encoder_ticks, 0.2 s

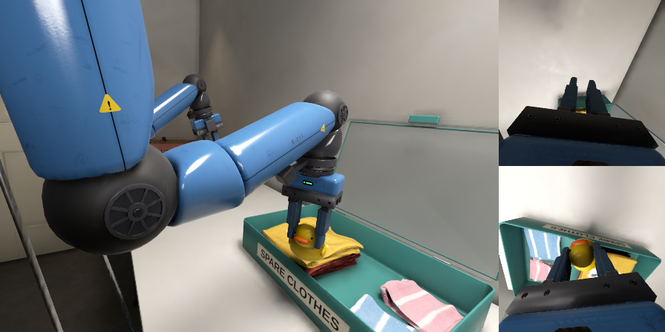R joints -12 2 109 0 -111 -12, 429 -138 951, 0 1 -100, -42 91 1, 42. L joints 25 -1 125 9 -106 -111, 443 348 1030, 34 0 -94, 94 0 34, 20. Torso joints 793. Base. Camera 124 -422 1169, 51 83 -22, 86 -51 6
1908,2068,3291,2052,785,1909,42,2331,2039,3466,2147,846,782,20,793,0,0,2048

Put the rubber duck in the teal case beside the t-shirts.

1920,2100,3248,2046,794,1971,41,2331,2039,3466,2147,846,781,20,793,0,0,2048
